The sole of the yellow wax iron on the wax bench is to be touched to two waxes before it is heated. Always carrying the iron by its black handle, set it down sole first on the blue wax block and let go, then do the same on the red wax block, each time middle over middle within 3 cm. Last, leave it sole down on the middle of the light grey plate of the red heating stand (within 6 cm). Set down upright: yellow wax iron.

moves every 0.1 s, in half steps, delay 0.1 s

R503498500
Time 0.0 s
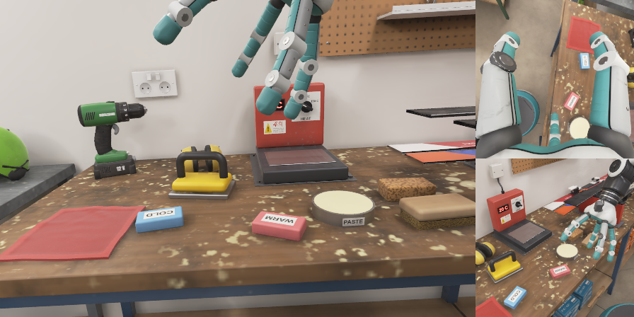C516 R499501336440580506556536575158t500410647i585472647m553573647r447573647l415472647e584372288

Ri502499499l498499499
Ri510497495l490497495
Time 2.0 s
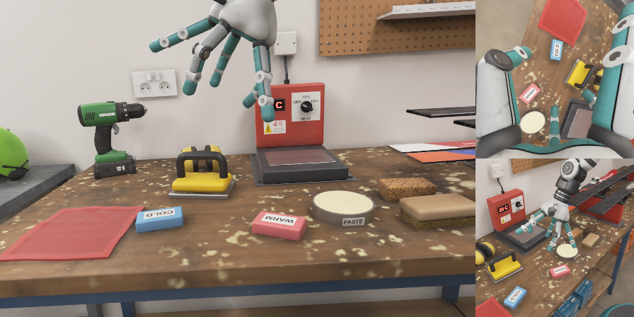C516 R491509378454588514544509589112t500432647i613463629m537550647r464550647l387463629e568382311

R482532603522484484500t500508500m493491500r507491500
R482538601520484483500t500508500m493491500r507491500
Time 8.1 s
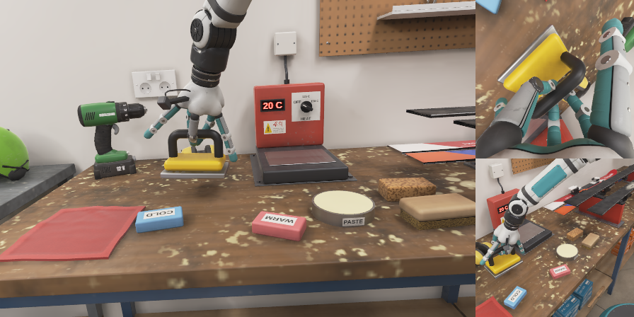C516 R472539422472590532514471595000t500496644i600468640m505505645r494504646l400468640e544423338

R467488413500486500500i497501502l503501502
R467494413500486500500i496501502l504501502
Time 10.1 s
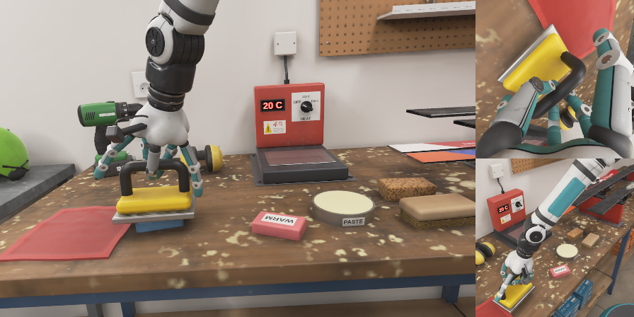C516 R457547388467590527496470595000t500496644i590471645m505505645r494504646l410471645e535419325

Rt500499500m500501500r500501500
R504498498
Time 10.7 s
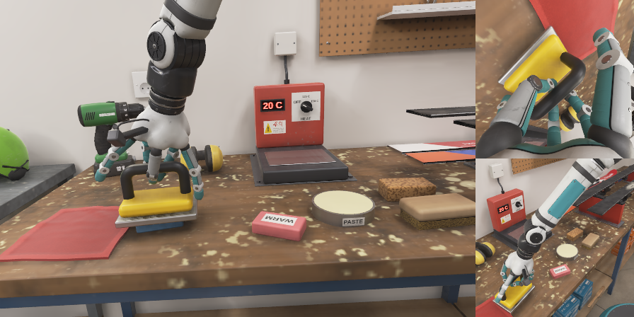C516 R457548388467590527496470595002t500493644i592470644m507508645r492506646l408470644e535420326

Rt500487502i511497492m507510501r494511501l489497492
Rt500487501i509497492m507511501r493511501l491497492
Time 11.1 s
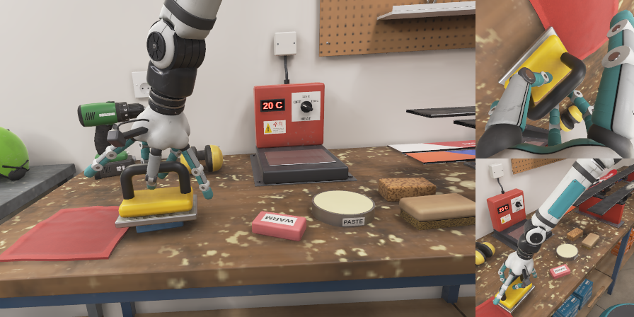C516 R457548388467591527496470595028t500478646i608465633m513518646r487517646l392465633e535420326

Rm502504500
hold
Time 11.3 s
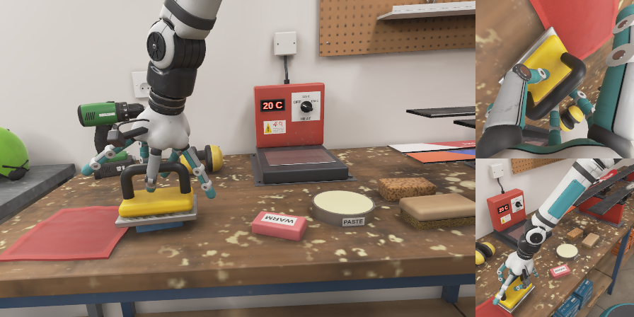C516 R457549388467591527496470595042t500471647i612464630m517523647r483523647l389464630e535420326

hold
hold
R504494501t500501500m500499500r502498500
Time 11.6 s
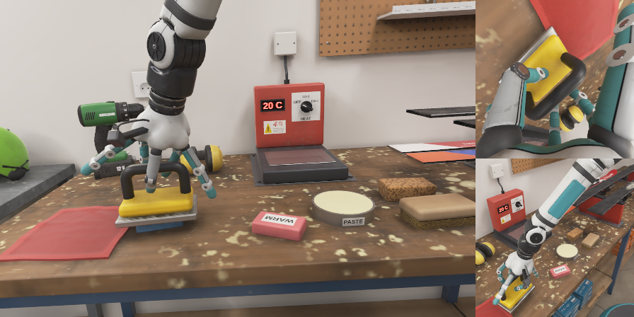C516 R457549388467591527496470595045t500470646i612464630m518525646r482524647l388464630e535420326

R504492501498500499500t500505500m498496500r504496500
R504492501497500497500r504496500
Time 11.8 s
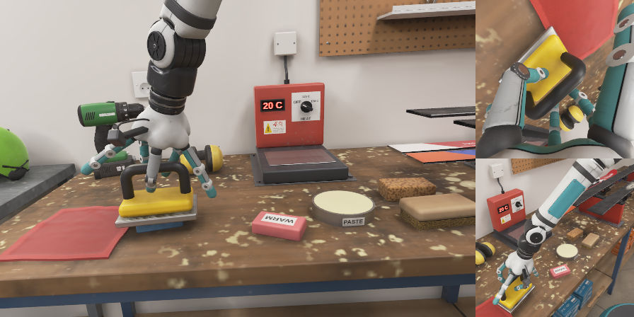C516 R457548388467591527496470595043t500470646i612464630m518524646r483523647l388464630e535419326

R504492501495500496500t500505500m497496500r504495499
Rt500505500m497496500r503495499
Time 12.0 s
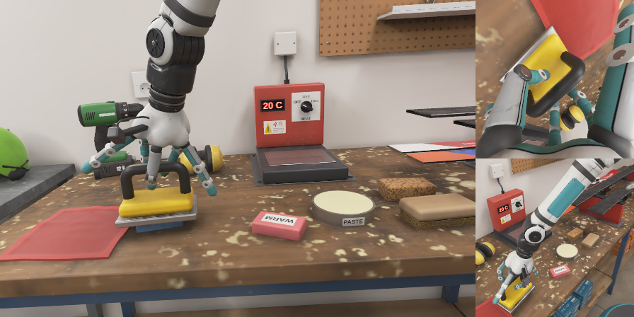C516 R458548388468591525496472596036t500474646i612464630m516522646r485521647l388464630e535419326

R504496501t500505500m497496500r503495500
Rt500505500m497496500
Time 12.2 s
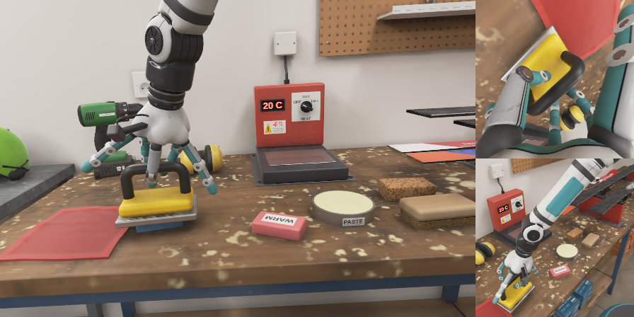C516 R458547388469592525495473596030t500477647i612464630m514520647r487518646l388464630e535419326

Rt500505500m497496500r503496500
Rt500505500m497496500r503496500
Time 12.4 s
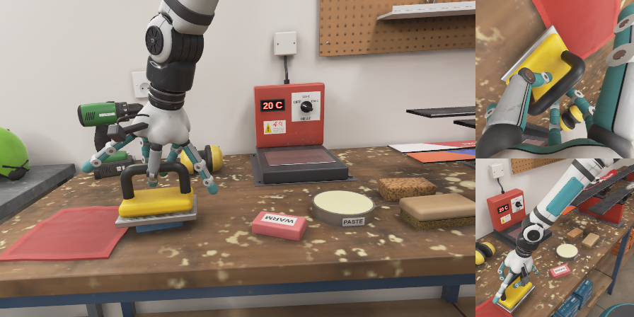C516 R458547388469592524495473596025t500480647i612464630m513517647r488516647l388464630e535419326

Rt500505500m497496500r503496500
Rt500505500m497496500r503496500
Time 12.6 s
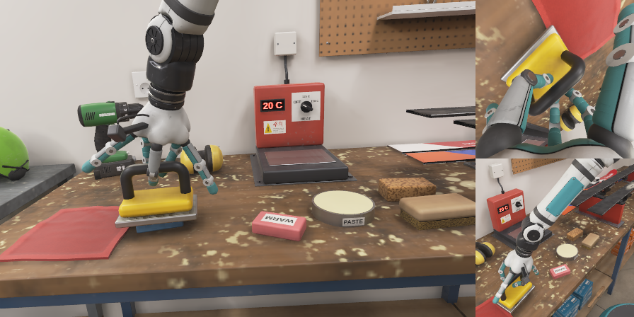C516 R458547388469592525495473596019t500483647i612464630m511515647r490514647l388464630e535419326

Rt500505500m497496500r503495500
Rt500505500m497496500r504495500
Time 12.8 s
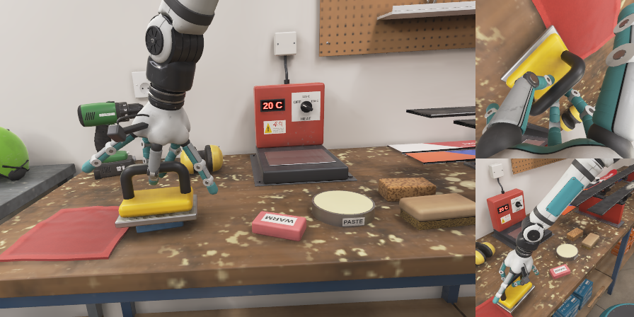C516 R458547388469592525495473596013t500486647i612464630m510513647r492511647l388464630e535419326

Rt500505500m497495500r504495500
Rt500505500m496495500r504494501
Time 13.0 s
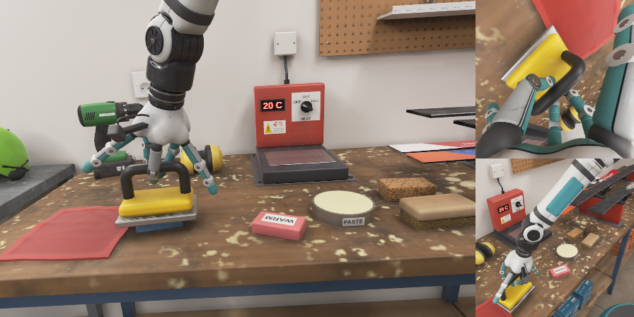C516 R458547388469592525495473596007t500489647i612464630m508511647r493509647l388464630e535419326

R503498500t500500499m496495499r504494501
Rt500499499m494494501
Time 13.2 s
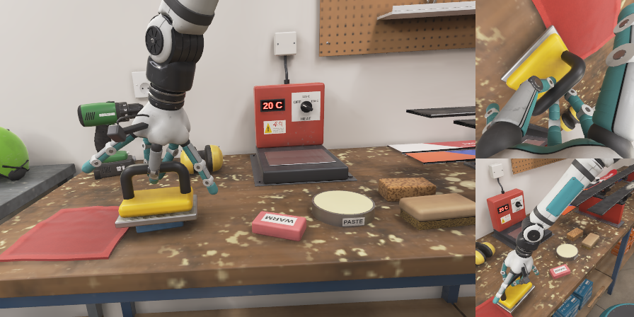C516 R458547388469592524495473596004t500491647i612464630m507509648r494507649l388464630e535419326

Rt500508496m493492497r508492494
Rt500522487i496501504m488485486r516481483l504501504
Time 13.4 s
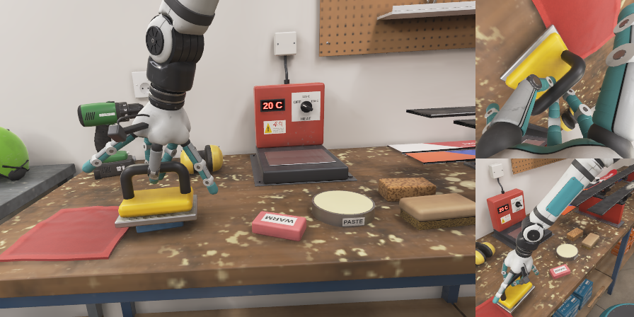C516 R458547388469592525495473596004t500489647i612464630m506507650r493507651l388464630e535419326

R503490497t500532476i494502505m482477474r522473472l506502505
R504478498t500533472m481476472r522473471
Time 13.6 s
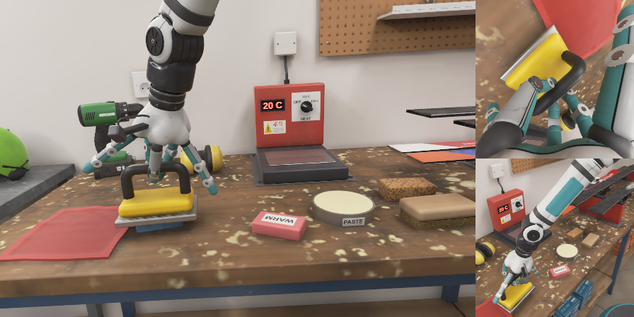C516 R458548388469592524495473596000t500493646i611464631m506505648r495504648l389464631e535419326

R508460499t500531473i494502505m481477475r522474474l506502505
R518448497502498501500t500531474i494502505l506502505
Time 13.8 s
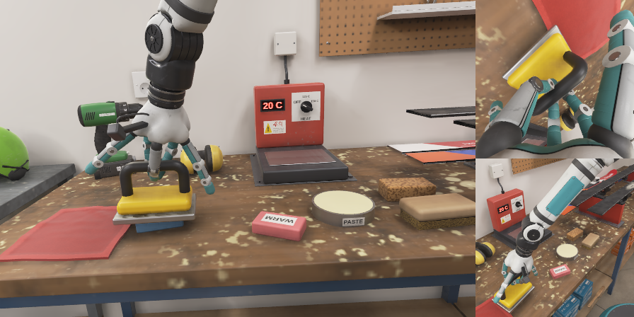C516 R458546388469592524495473596000t500494645i606466635m505504646r495503648l394466635e535419326

R539446491502494501500i494502504l506502504
R559456487499492502500i494502504r523474473l506502504
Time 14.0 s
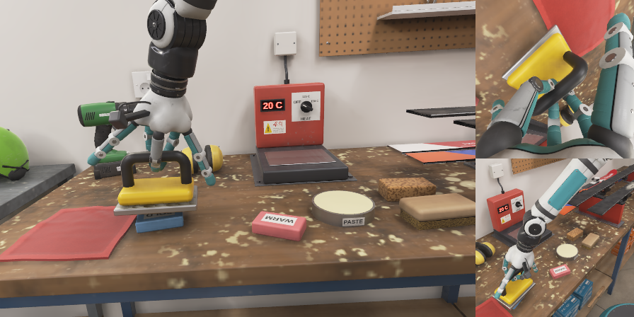C516 R460541387469592525494472596000t500494645i603467637m505504646r495503648l397467637e537415325

R578472483499488502500i494502504m482478476l506502504
R591484480500486500500t500530475i493502504l507502504
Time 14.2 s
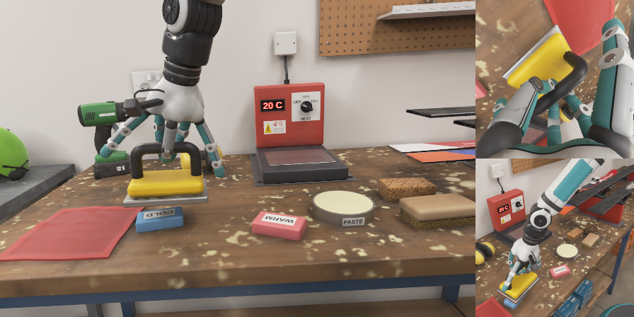C516 R467537386467592523491473596000t500494645i600468640m505504646r495503648l400468640e541409324

R596490477500486500500
R596492477498486499500
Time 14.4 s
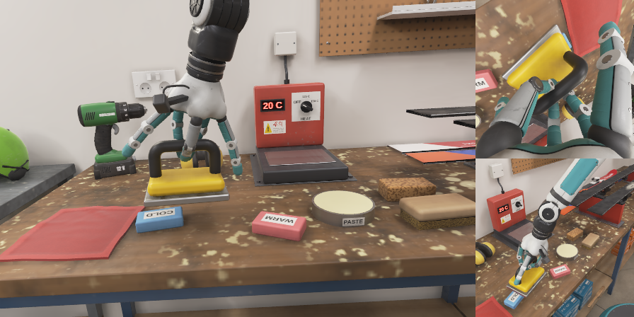C516 R477537384466592522486472595000t500494645i595469642m505504646r495503648l405469642e546404323

R595494479498486499500i496501502l504501502
R592496479500486500500i496501502l504501502
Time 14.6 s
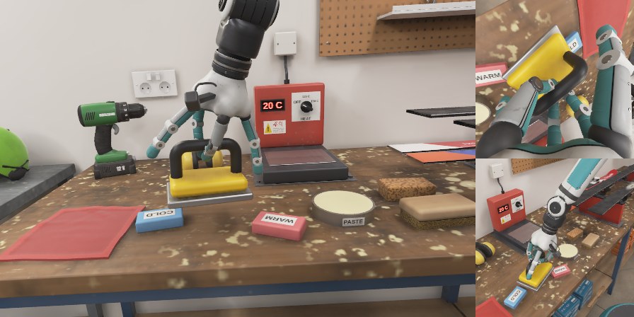C516 R487536381466592520481473594000t500494645i593470643m505504646r495503648l407470643e551399323

R579496481500486500500i496501502
R564496484500488500500r524474472
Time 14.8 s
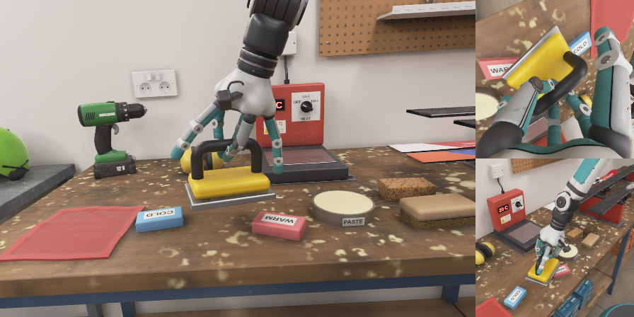C516 R496537379465592518476472593000t500494645i591470644m505504646r495503648l409470644e556396323

R544496488
R528496492500496500500l501501500
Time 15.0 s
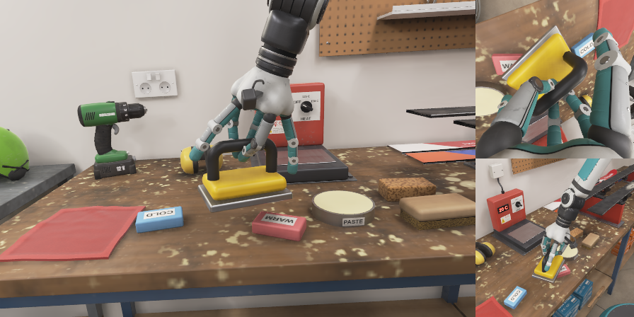C516 R502537378464592517473472592000t500494645i590471645m505504646r495503648l410471645e559394323

R515496495t499530475
Rt499530475
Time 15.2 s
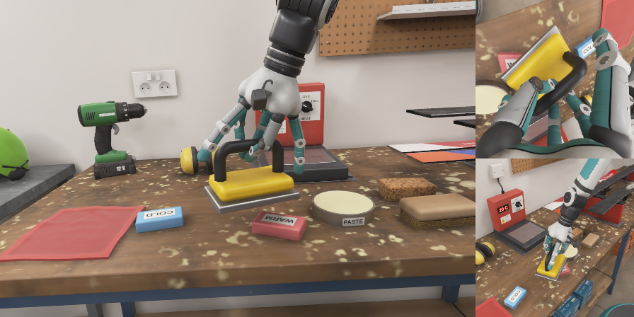C516 R504537377464592517472472592000t500494645i589471645m505504646r495503648l411471645e560393323

Rt499530475
Rt499530475
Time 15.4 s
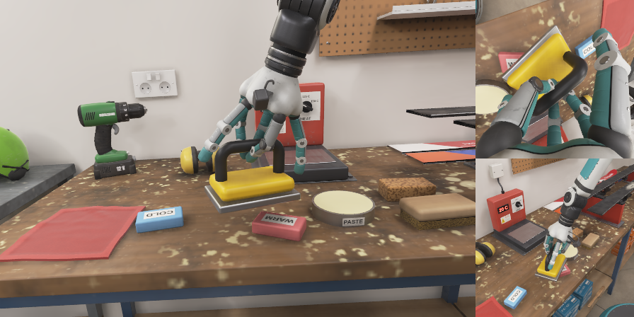C516 R504537377464592516472472592000t500494645i589471645m505504646r495503648l411471645e560393323

Rt499530476
Rt499529476
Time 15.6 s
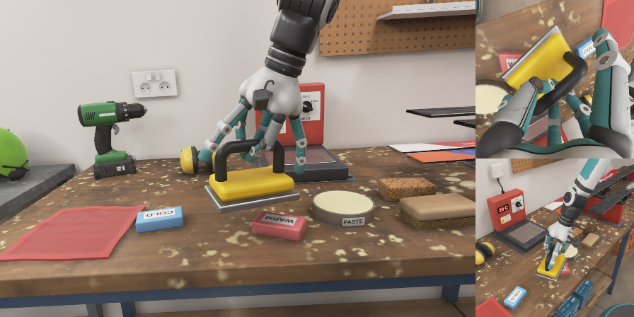C516 R504537377464592516472472592000t500494645i589471645m505504646r495503648l411471645e560393323

Rt499529476
R505496497t499529475
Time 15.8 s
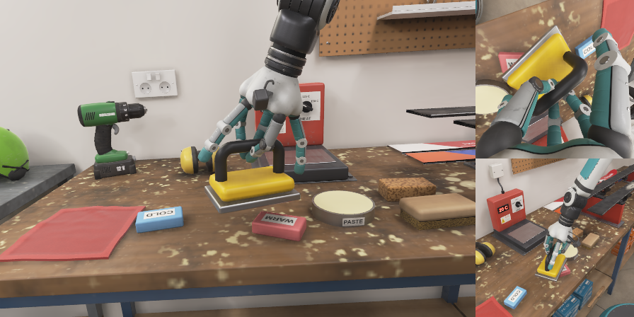C516 R504537377464592516472472592000t500494645i589471645m505504646r495503648l411471645e560393323

Rt499529475r525474471
Rt499529475
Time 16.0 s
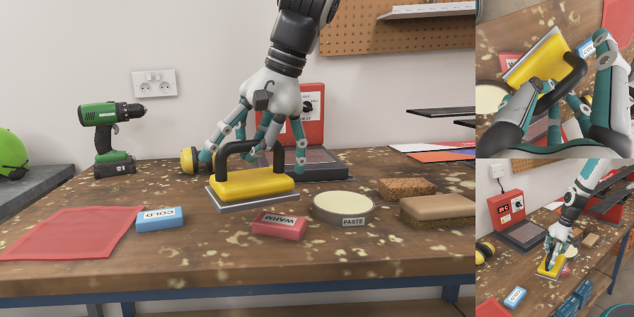C516 R504537377464592516472472592000t500494645i589471645m505504646r495503648l411471645e560393323

Rt499529476
Rt499529476
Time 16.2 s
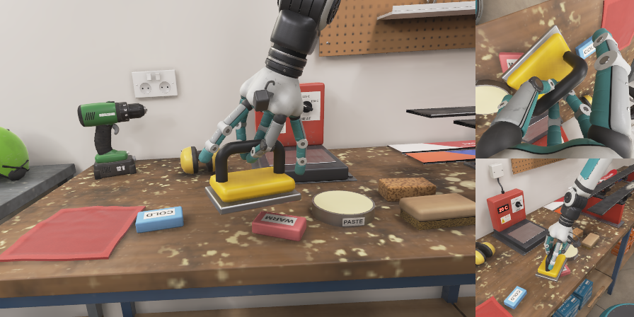C516 R504537377464592516472472592000t500494645i589471645m505504646r495503648l411471645e560393324

R507494498t499529476
R515494495499498502500t499529476
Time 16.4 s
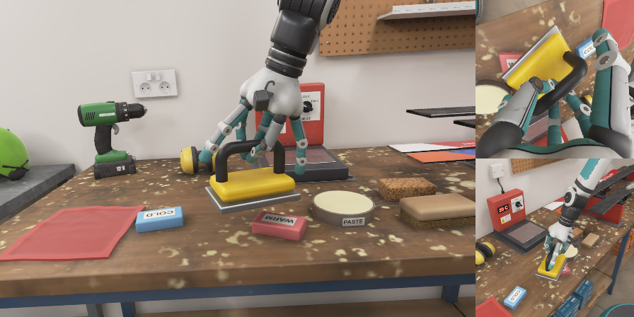C516 R504537377464592516472472592000t500494645i589471645m505504646r495503648l411471645e560393324

R531498492499496502500t499529476
R547504488500494500500t499529476
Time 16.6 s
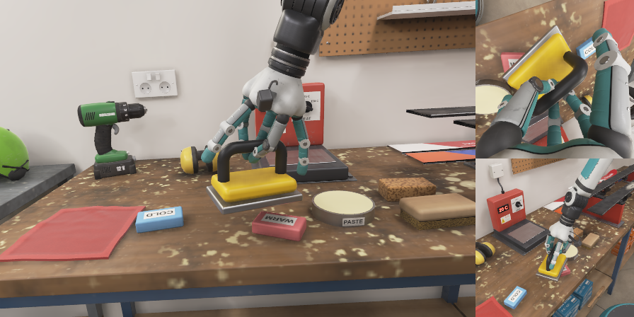C516 R506537377463592516471473592000t500494645i589471645m505504646r495503648l411471645e561393324

R549514489500494500500t499529476
R539528491500494500500t499529476
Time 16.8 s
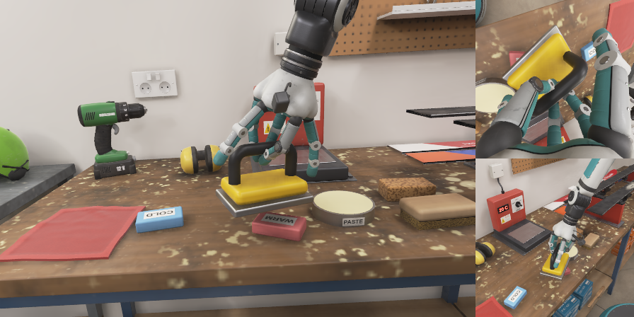C516 R511538376463592515469473591000t500494645i589471645m505504646r495503648l411471645e563392324

R525536492t499529476
R512532495500498500500t499529477r525474470
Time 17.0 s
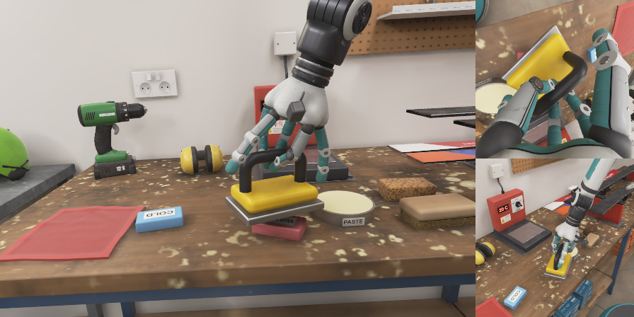C516 R514542375463592514467473590000t500494645i589471645m505504646r495503648l411471645e564394326

R504524495t499529477
R503514497t499529477
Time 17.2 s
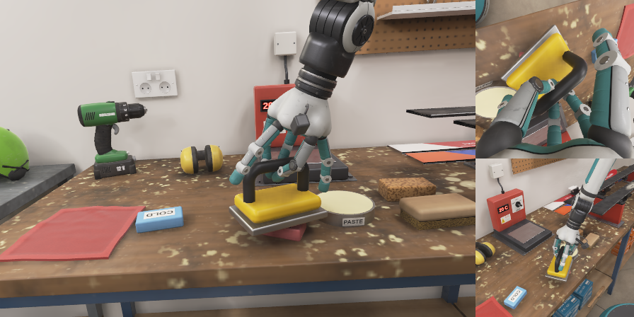C516 R515546375463592514466473590000t500494645i589471645m505504646r495503648l411471645e563396329

R503510497t499517488m489487488r515484485
R503506497t500502499m499499499r501498499
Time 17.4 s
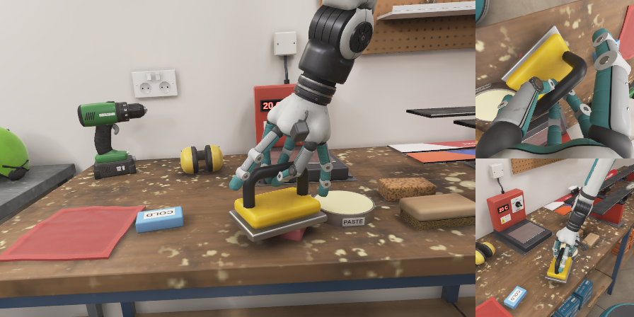C516 R515548375463592514466473590000t500494645i589471645m506504646r496503648l411471645e562398330

Rt500499500m500501500r499501499
hold
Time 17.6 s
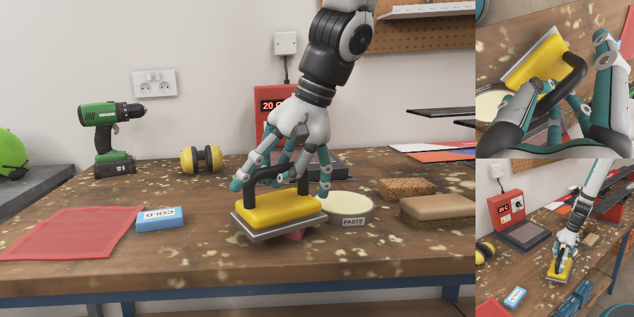C516 R515549375463592514466473590000t500494645i589471645m507505647r494505649l411471645e561398331

Rt500499500m500500499r500500498
Rt500498499m500500499r500500498
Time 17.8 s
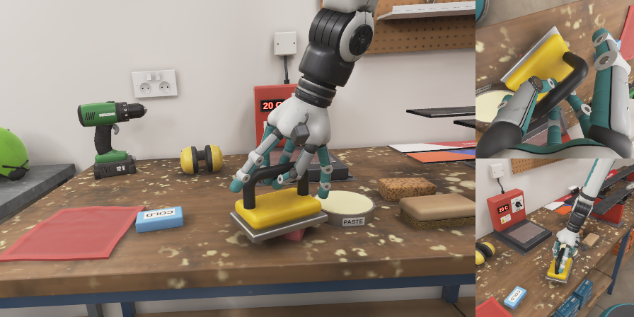C516 R515549375463592514466473590001t500493646i589471645m507506647r493506648l411471645e561398331

Rt500494501i511497494m501503500r498505499l490496495
Rt500490501i515495491m503507500r497508499l487495492
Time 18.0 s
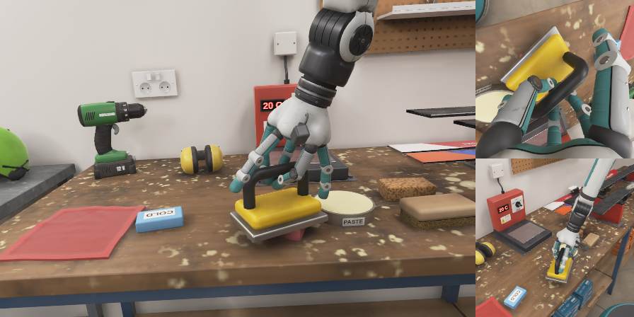C516 R515549375463592514466473590002t500492645i590471645m507507646r493506647l411471645e561398331

Rt500488501i518494488m505509500r495510500l484495490
Rt500488500i512496491m506511500r494510500l486495490
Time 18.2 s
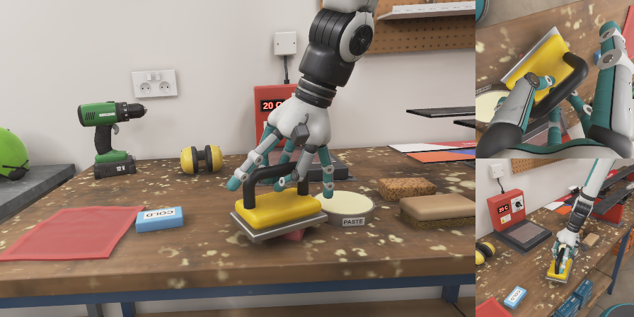C516 R515549375463592514466473590012t500486646i600467639m509510646r491510646l401468640e561398331

Rt500488500i509497493m507511500r493510500l489497492
Rt500489500i505498495m507510500r493510500l493498494
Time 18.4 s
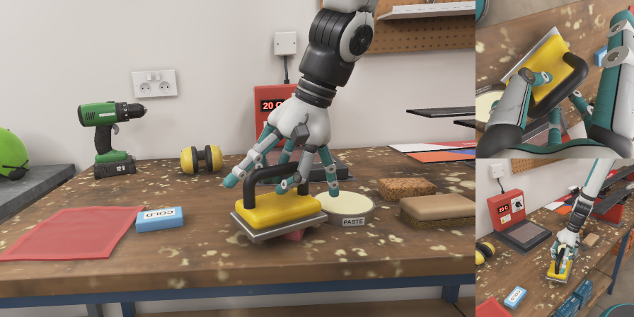C516 R515549375463592514466473590026t500478646i608465633m512516646r488516646l392465634e561398331

Rt500493500i504499497
Rm503504501
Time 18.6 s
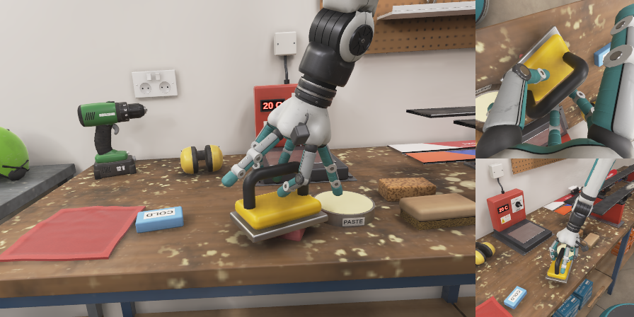C516 R515549375463592514466473590040t500471646i611464631m516522646r484522646l389464631e561398331

hold
Rr500501500
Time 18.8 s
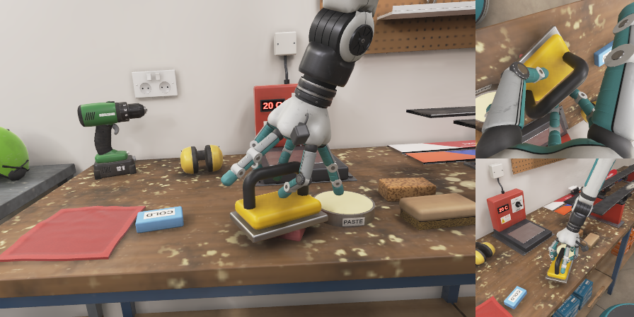C516 R515549375463592514466473590045t500469646i613463629m518525647r482524646l388464629e561398331

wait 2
R503494500t500502501m498497500r502498500
R504490498t500504501m497496500r503496500
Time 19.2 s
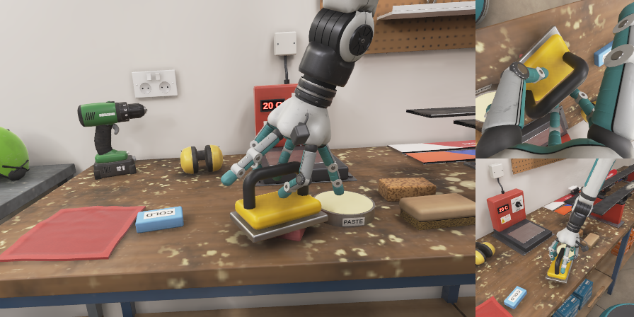C516 R515549375463592514466473590045t500469646i613463629m518525647r482525646l388464629e561398331

R504492498500500503500t500504500m497496500
Rt500506500m497495500r503496500
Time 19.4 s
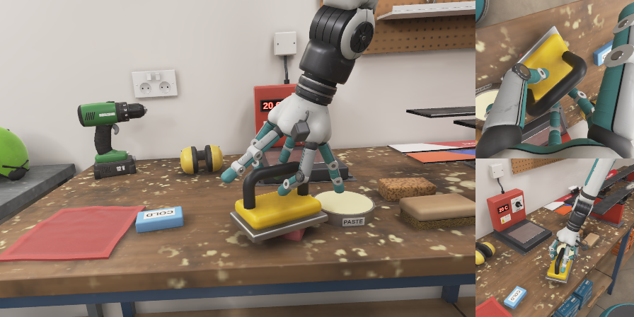C516 R515548375463592514467472590040t500472647i613463629m516522647r484522647l388464629e562398330

Rt500506500m497495500r503496500
Rt500505500m496495500r503496500
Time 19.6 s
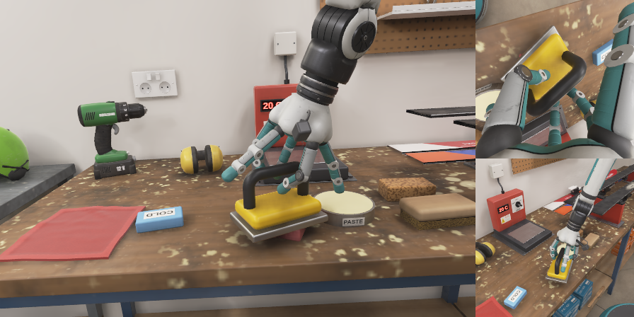C516 R515548375462591514467472590034t500475647i613463629m515520647r485520647l388464629e562398330

Rt500505500m496495500r503496500
Rt500505500m496495500r503496500
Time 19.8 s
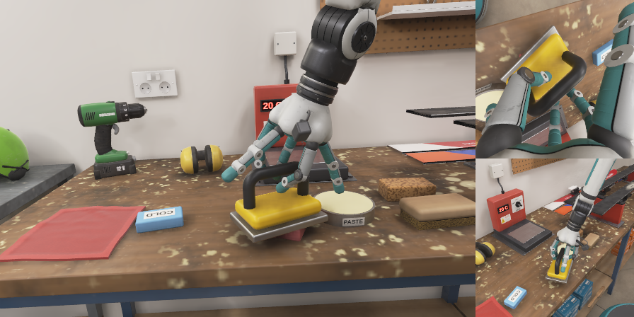C516 R515548375462591514467472590027t500478647i613463629m513517647r487518647l388464629e562398330

Rt500505500m496495500r503496500
Rt500506500m496495499r503496500
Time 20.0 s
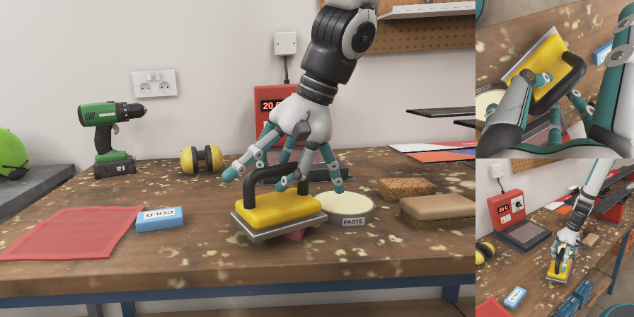C516 R515548375462591514467472590021t500482647i613463629m511514647r489516647l388464629e562398330

Rt500506500m496495499r503496500
Rt500506500m496495500r503495500
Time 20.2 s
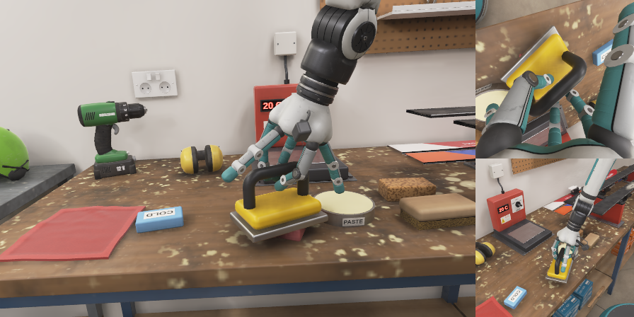C516 R515548375462591514467472590015t500485647i613463629m508511647r490514647l388464629e562398330

Rt500506500m497496500r503495500
Rt500506500m497495500r503495500
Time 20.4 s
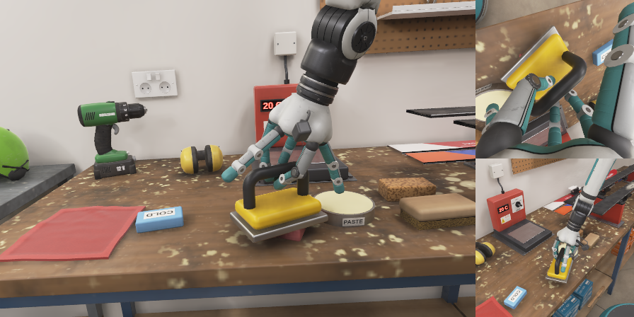C516 R515548375462591514467472590008t500489647i613463629m507509647r492511647l388464629e562398330

Rt500506499m499499499r504495499
Rr505494501
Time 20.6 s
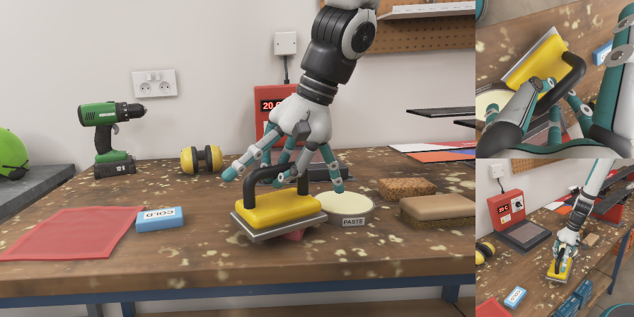C516 R515548375462591514467472590004t500492647i613463629m506508648r492509648l388464629e562398330

Rt500502499m497497498r505494501
Rt500514491i498501502m490487491r509489490l502501502
